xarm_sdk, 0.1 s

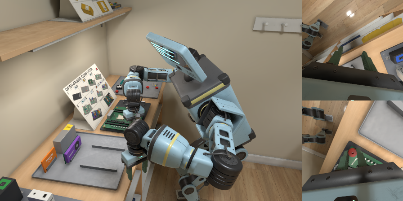R 448 23 49, 0 0 -100, 91 41 0, 24. L 459 411 112, 1 0 -100, 89 46 1, 58. Base. Camera 492 1002 786, -12 -86 -50, -99 13 2
right.set_servo_cartesian([448.2, 23.0, 48.7, -179.9, -0.1, 114.5])
right.set_gripper_position(186)
left.set_servo_cartesian([458.7, 411.2, 112.5, 179.7, 0.0, 117.5])
left.set_gripper_position(445)
base.move(0.0, 0.0, 0.0)

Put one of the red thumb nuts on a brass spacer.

right.set_servo_cartesian([449.2, 23.3, 48.7, -180.0, -0.1, 114.5])
right.set_gripper_position(263)
left.set_servo_cartesian([458.9, 411.2, 112.5, 179.7, 0.0, 117.5])
base.move(0.0, -0.1, 0.0)
